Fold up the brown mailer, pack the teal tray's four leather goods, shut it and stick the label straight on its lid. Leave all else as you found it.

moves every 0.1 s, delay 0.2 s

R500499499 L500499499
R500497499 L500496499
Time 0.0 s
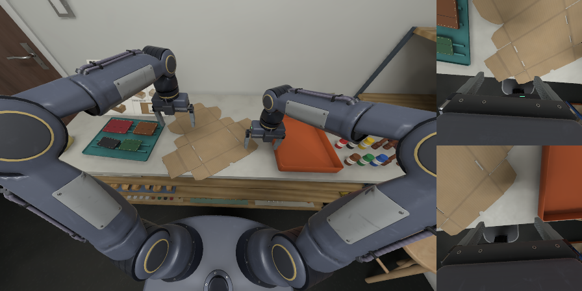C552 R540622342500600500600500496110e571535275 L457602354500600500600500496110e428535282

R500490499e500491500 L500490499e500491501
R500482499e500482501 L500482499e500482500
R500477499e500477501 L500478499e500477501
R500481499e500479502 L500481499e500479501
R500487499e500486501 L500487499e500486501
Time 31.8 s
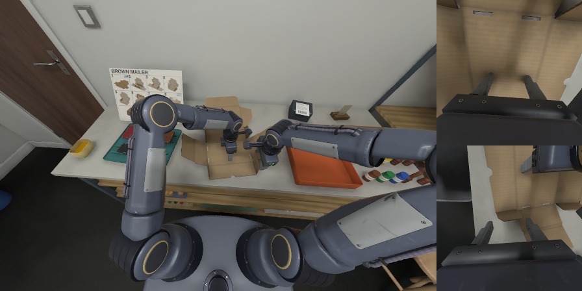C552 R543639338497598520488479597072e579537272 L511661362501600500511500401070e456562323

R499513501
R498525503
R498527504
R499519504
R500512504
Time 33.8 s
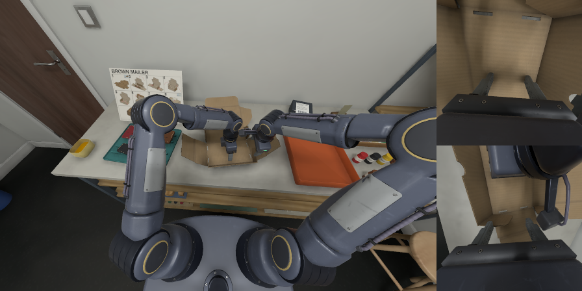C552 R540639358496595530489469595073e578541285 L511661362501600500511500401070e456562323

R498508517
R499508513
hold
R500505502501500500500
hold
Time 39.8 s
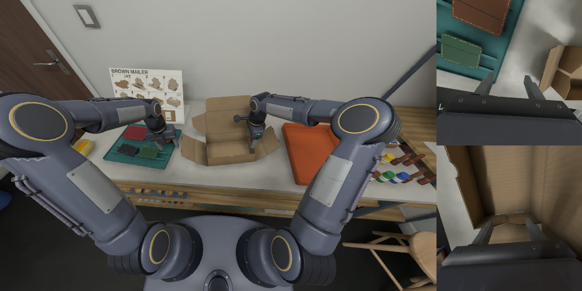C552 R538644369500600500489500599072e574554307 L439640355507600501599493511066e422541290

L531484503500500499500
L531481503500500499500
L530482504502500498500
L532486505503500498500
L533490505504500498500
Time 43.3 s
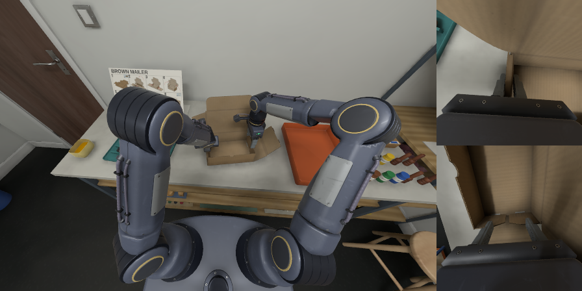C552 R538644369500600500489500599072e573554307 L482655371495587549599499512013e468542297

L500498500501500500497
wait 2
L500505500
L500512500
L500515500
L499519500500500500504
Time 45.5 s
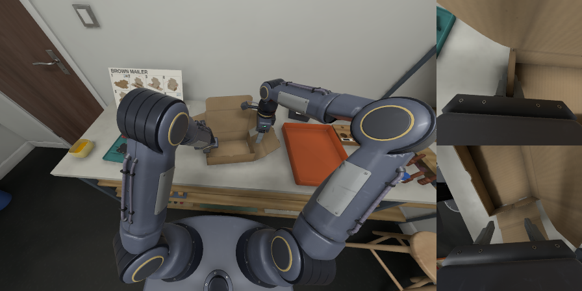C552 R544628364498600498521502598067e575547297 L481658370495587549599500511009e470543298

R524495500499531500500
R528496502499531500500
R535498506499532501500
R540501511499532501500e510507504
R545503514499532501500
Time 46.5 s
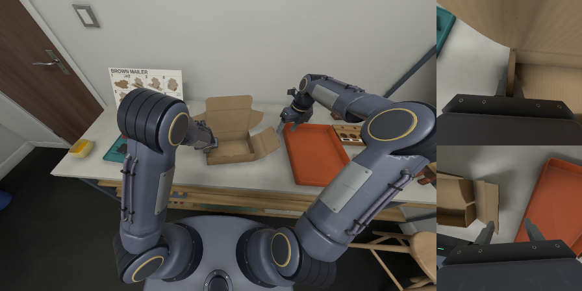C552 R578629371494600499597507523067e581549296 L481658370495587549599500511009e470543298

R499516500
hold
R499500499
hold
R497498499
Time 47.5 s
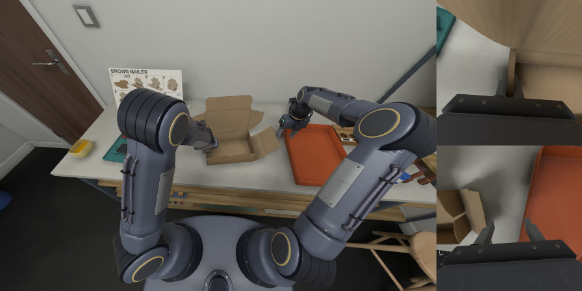C552 R578638371493600499599507512066e581551299 L481658370494587549599500511009e470543297

R467484497502501502500
R465489498503501503500
R464494498504500504500
R464498498504500504500
R465500498504501505500
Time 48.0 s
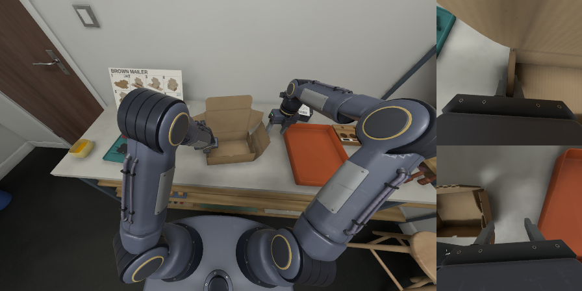C552 R562630370489599502599510511067e577547295 L481658370494587549599500511009e470543298

R464505499504501507500
R466511499505501508500
R469516500506501509500
R471519501507502509497
R476523504509503508500
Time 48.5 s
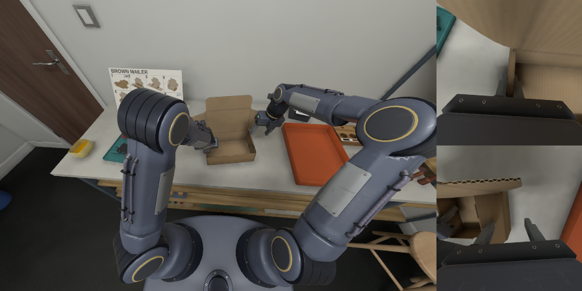C552 R544632370479597509597520511067e575545294 L481658370494587549599500511009e470543298

R481526505510503506491
R489522505511503500500
R495515505511502493485
R498510506511502489500
R497509506511502488500
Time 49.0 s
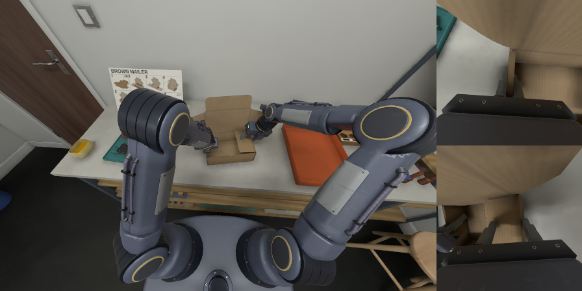C552 R533644372470592526595528511058e575546296 L481658370494587549599500512009e470544298

R499510506511502488500
R500511506511501489500
R502513506509500491500
R502512504507500494493
R504512502
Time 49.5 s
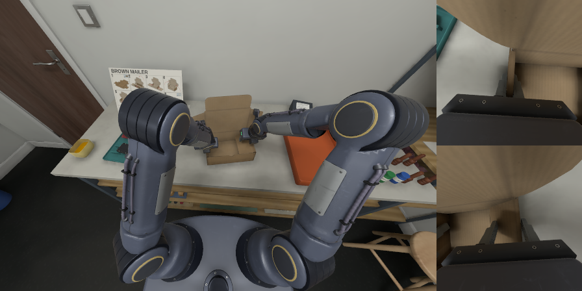C552 R533649375490589544599506511052e560542296 L481658371494587549599500512009e471544298

R503512500501500499489
R503511500
R502511500500500500495
R502506500
R500504500500500500486
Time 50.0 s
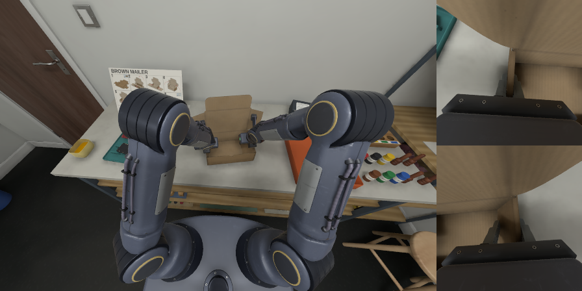C552 R534655376494587550599501512041e551543299 L481658371494587549599500512009e471544298

R503500500
R504498500500500499490
R506496500500500498490
R507496500500500498490
R506496501500500498490
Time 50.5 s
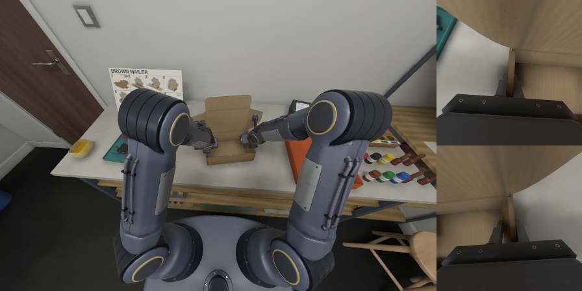C552 R536656377493586550599501512024e553544300 L481658370494587549599500512009e471544298

R503498501500500498492
hold
R499499500501500499497
hold
R499498499500500500497
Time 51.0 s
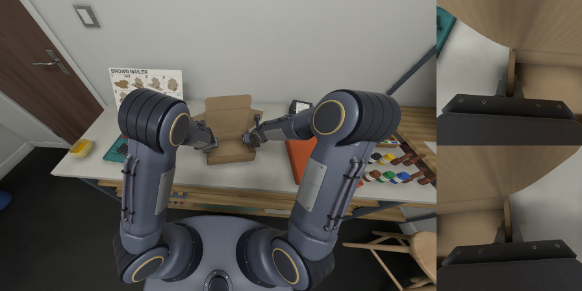C552 R538655377494587549599501512010e555544299 L481658370494587549599500512009e471544297

hold
R499499499
R499500499
R499506500
R499512500
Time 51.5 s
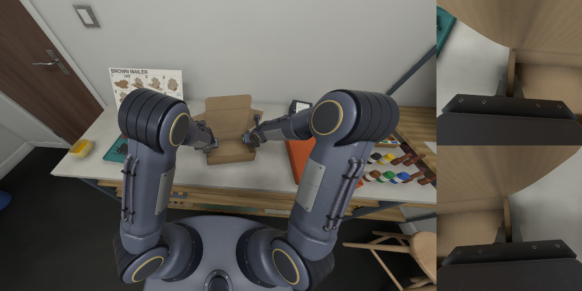C552 R538655377494587550599500512009e554543299 L481658370494587549599500512009e471544297

R499516499
R499520499500500500504
R499520499
R499519499
R500512502
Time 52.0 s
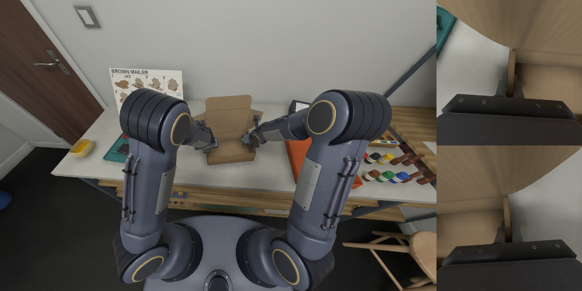C552 R538656378494586550599499512011e553544301 L481658371494587549599500512009e471544299

R500513502
hold
hold
hold
R500505507 L500500502501500500500
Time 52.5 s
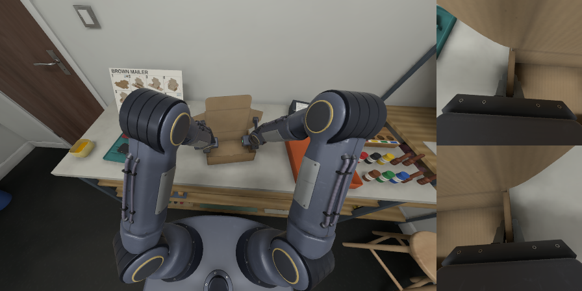C552 R538659377494588548599500512013e553545303 L481658371494587549599500512009e471544299

R499498511503500500513 L500500505501499500517
R499497511 L500500506
L500500502
R500499501
hold
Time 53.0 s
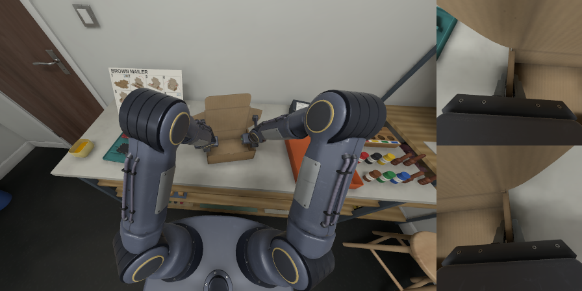C552 R537658379494587549599500513019e554546303 L481658372493587549599500513021e470544298

hold
R500497500 L499497499
R500479499 L499479499
R500458499 L500458500
R500445499e529485471 L500445499
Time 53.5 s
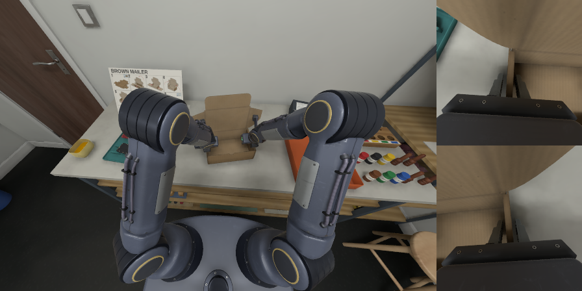C552 R537657379494587549599500512026e553546302 L481657372493587549599500513026e470544298

R502447497499498500510e528489472 L496448499499502500540
R512462485497488497500 L478467500496510503540
R521475472496477495500 L457485502493519507540
R526482467495471493500 L444495502491525509540
R524482471495470493500 L441496502491528510540
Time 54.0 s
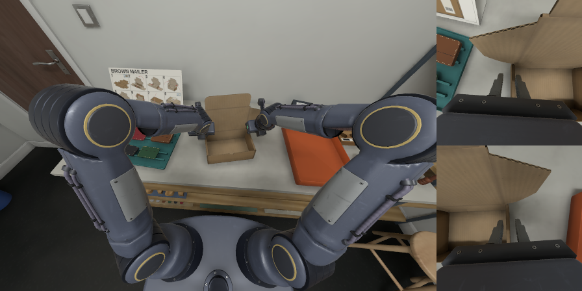C552 R541634375491588547597497523028e566539288 L475635372496588547600503503029e451536289

R518482479494470493500 L439497504491529510540
R512481488494470493500 L438497505490530510540
R507481496494470493500 L438498508490530510531
R504481500494470493500 L439500510490530510500
R503480502494470493500 L439502512490530511500
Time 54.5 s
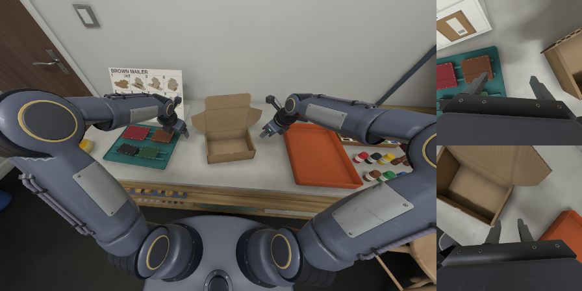C552 R550624365481593531571491570036e579539276 L444633374500595532587516453101e428539289

R502480503494471493500 L441503514490530511500
R502478505494470493500 L440505517490530511500
R502479507495470493500 L440507519490529510500
R501480512495471493500 L442509520491528510500
R499480519495472493500 L441510520491528510500
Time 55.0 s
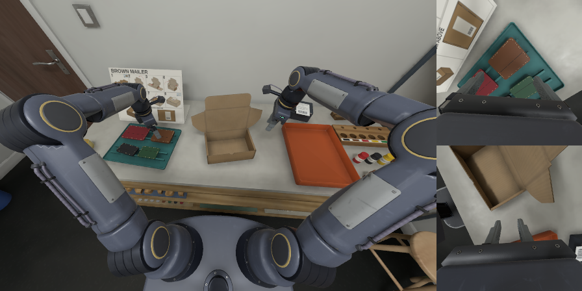C552 R552613367482598510524494597036e581542284 L413635382495599515548516414110e417547298

R495487533496480495500 L444510520491528510500
R492494545498489497500 L447509519491528510500
R491500544499495498500 L458508515493523509500
R493502532 L472506509496516506500
R497501515 L486501503498509504500
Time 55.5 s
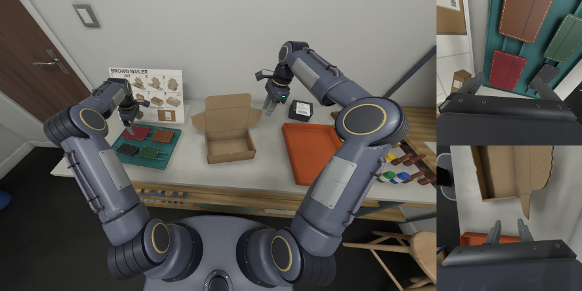C552 R550606383489599498487500599036e574552304 L384640392483599503498503400110e411565313

R499500504
hold
hold
hold
hold
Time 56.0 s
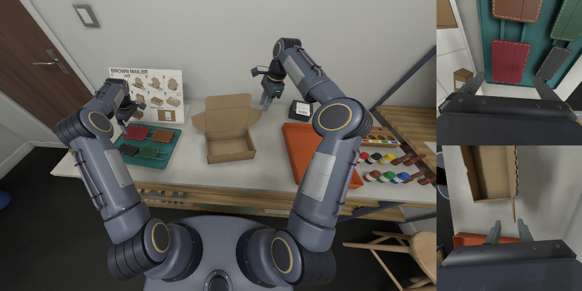C552 R548607389490599498487500599036e569558313 L378641393479598502487499401110e410570317

R501499498
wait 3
L498514501501502500500
L496529503501504500500
L496534502
L499525501
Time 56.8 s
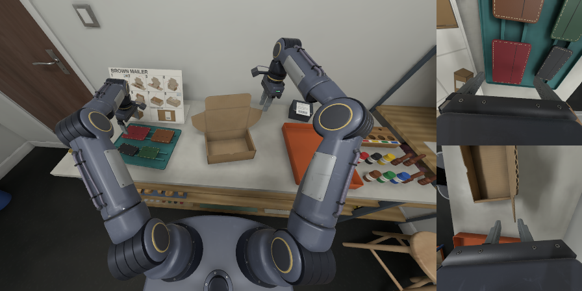C552 R548607389490599498487500599036e569558313 L378643394479598503486500401110e409571317

L501518499
L501513498
hold
L500501499
hold
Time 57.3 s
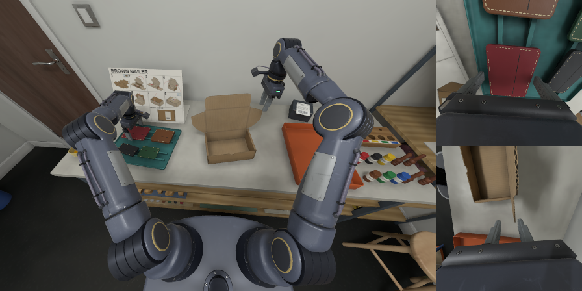C552 R548607389490599498487500599036e569558313 L377656395479598504484500401110e408576319

L501499499500500500476
hold
hold
hold
hold
hold
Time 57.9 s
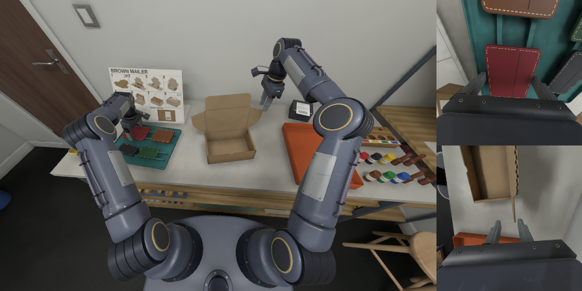C552 R548607389490599498487500599036e569558313 L377657395479598504484500401098e408576319

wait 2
L510484494
L521471488
L536471480
L547484473
L552489469
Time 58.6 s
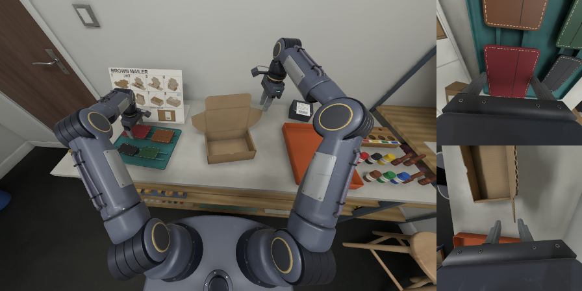C552 R548607389490599498487500599036e569558313 L383650392479598504484501401097e409570317

L552489468
L552489468
L552488469
L552487470
L552487471
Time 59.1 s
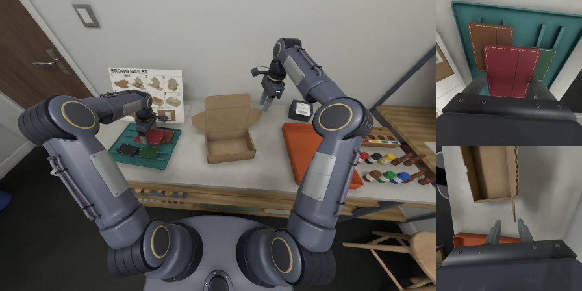C552 R548607389490599498487500599036e569558313 L409644376479598504484501401097e417552305

L553487472500498499500
L553487474500496499500
L556487477500495500500
L556488480500495500500
L559489484500495500500
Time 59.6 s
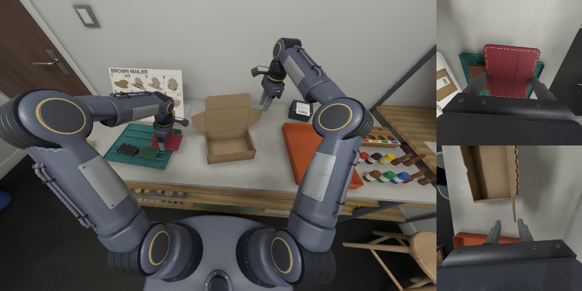C552 R548607389490599498487500599036e569558313 L436638363479598504487501401097e424543296

L558491488501495499500
L560493493501495500500
L558495497501494500500
L560499502500494500500
L560501505501495499500
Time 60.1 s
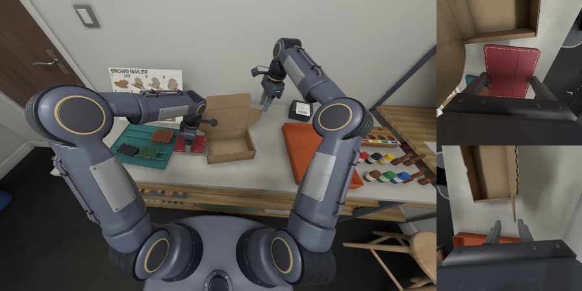C552 R548607389490599498487500599036e569558313 L466634357479598503496502400097e435541298

L559504509501495499500
L557506511501495500500
L557511513501494500500
L552516513501493500500
L534531512501494499500
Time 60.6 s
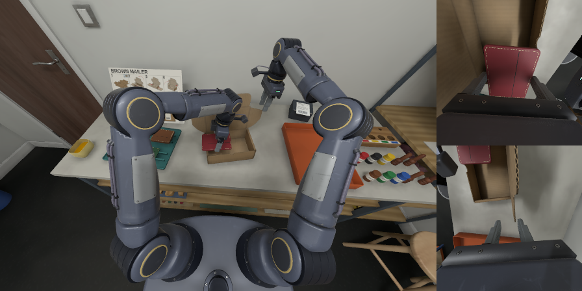C552 R548607389490599498487500599036e568558313 L498636361478598502507503400097e455548309

L517544511501496499500
L503544509
L499534506
L498523503
L499514501501500500500
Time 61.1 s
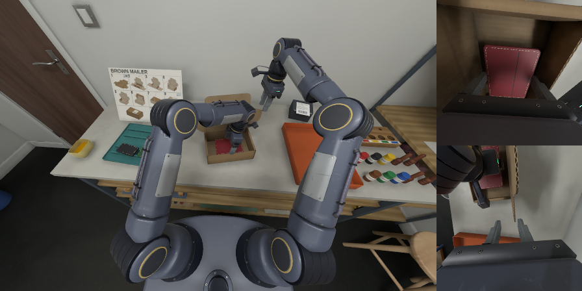C552 R548607389490599498487500599036e568558313 L510653367479598501514504401097e470561318

L499508499
L499505499
hold
hold
hold
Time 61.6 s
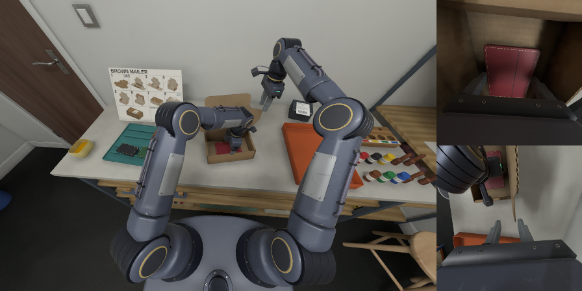C552 R548607389490599498487500599036e568558313 L510660368479598501514505401097e471565320

L499500499500500500510
L499500499500500500509
hold
hold
hold
hold
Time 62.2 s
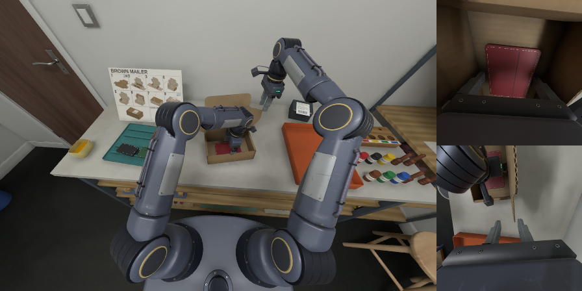C552 R548607389490599498487500599036e568558313 L510660368479598501515504401106e471565321

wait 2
L500474496
L498450492
L488444489
L473455486e470472483
L456469485500502500500
L444481484499504500500
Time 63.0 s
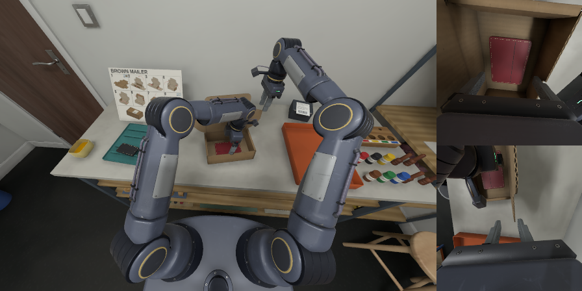C552 R548607389490599498487500599036e568558313 L508645365479598502514505401106e467557316

L438488484499505500500
L437490486499505500500
L437493490499505500500
L436496494499505500500
L436499499499505501500
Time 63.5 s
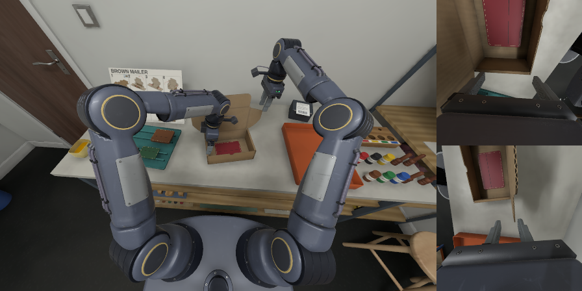C552 R548607389490599498487500599036e569558313 L481635358479598502508504400106e445544304

L436502505499505501500
L440505514499505500500
L442507522499506500500
L445509532499506500500
L451510538500506501500
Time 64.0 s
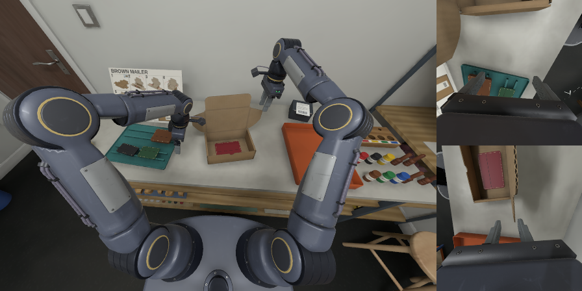C552 R548607389490599498487500599036e569558313 L449635359480598502498502400106e429541295

L456510544500506501500
L462509546500506500500
L471508541500506500500
L482505531500505500500
R501499498 L492502517
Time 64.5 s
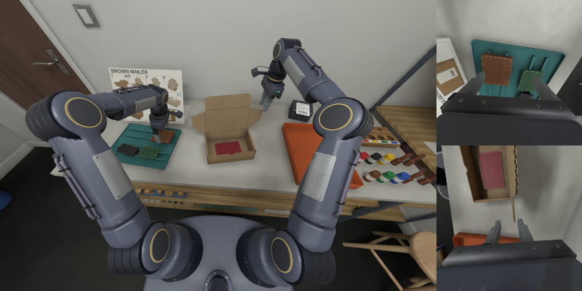C552 R548607389490599499487500599036e569558313 L423640379480598503487500401106e422551306

hold
hold
L501498499
hold
hold
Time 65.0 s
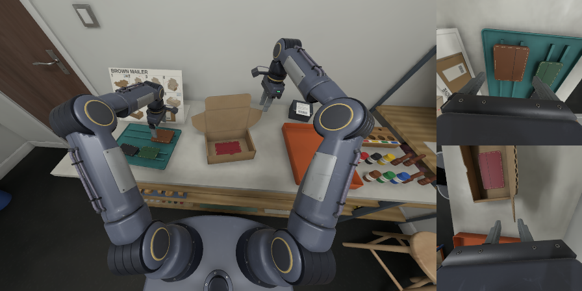C552 R548607389490599498487500599036e569558313 L418642388480598503483500401106e422557312

hold
hold
L501499499
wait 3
L499515499500501501500
L498529499
L498533499
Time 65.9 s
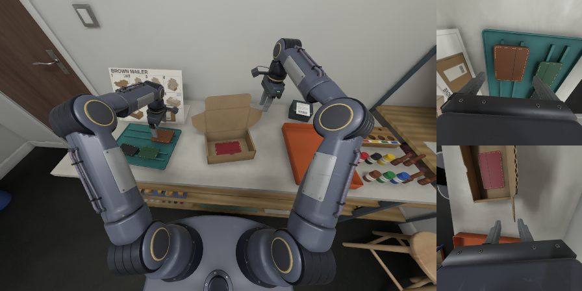C552 R548607389490599498487500599036e569558313 L418642388480598504483500401106e422556312

L500526499
L500518499
L500512499
L500507499
hold
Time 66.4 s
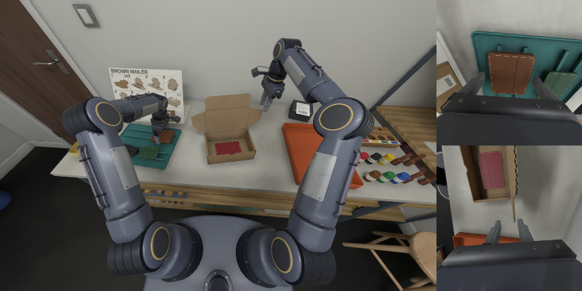C552 R548607389490599498487500599036e569558313 L418656388479598504482500402106e422561316

hold
L500498499500500500472
hold
hold
hold
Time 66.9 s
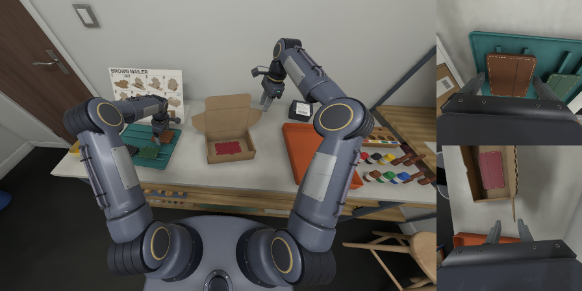C552 R548607389490599498487500599036e569558313 L418657388479598504482500402106e422562317

hold
hold
hold
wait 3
L506479492
L512459484
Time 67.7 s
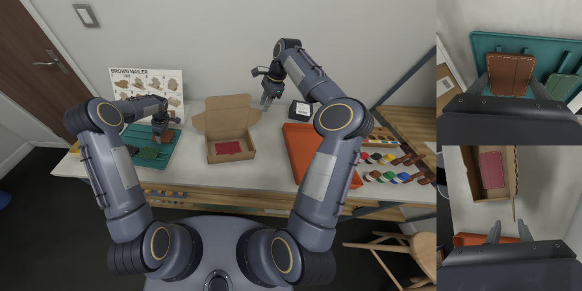C552 R548607389490599498487500599036e569558313 L418657388479598504482500402089e422562317

L521451474
L529458467500499500500
L536463463500496500500
L540466464500494500500
L544471466500493500500
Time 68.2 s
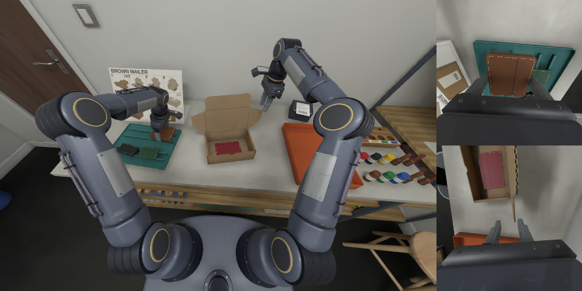C552 R548607389490599498487500599036e569558313 L426640378479598504483501402089e423550306

L548476469500492500500
L554481473501492500500
L557487478501492500500
L558496484500492500500
L561502489500493500500
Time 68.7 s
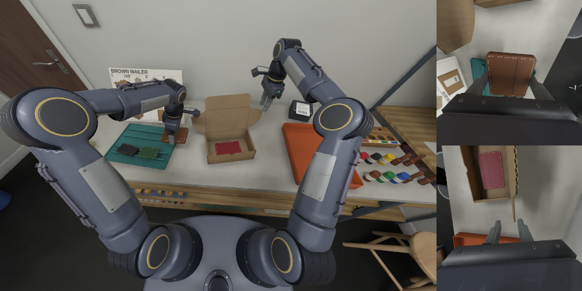C552 R548607389490599498487500599036e569558313 L449626362479598503495502400089e430541295

L562508495501493500500
L561512500501493499500
L558516504501494499500
L556519507501495500500
L556522511501496500500
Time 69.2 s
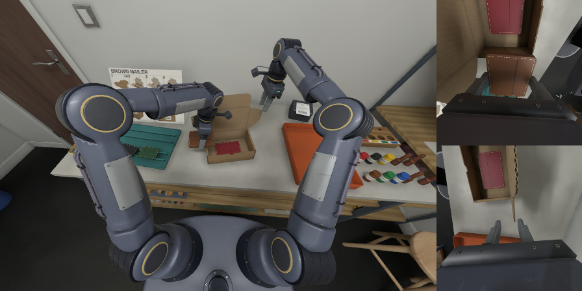C552 R548607389490599498487500599036e569558313 L480628358478598501508503400089e445543302

L553524513
L540533513
L524541513
L509540511
L501532507
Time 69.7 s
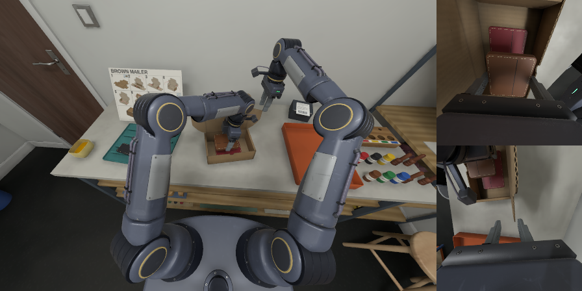C552 R548607389490599498487500599036e568558313 L507641364478597500514504401089e466556315

L498523503
L498515501
L498508500
L499505499
hold
